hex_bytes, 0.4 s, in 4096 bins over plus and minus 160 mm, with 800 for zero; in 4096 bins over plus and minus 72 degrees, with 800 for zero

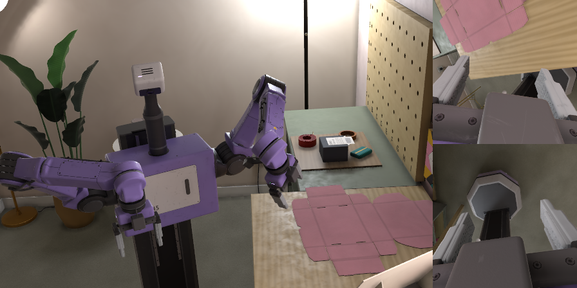R -275 807 1122, 0 100 0, -93 0 -37, 94. L 152 751 1266, 30 87 40, -52 50 -69, 94. Base. Camera 1063, -4 42 91, 100 8 0

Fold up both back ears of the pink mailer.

8067F28038008008000007FB7FC80380080080000091281B949
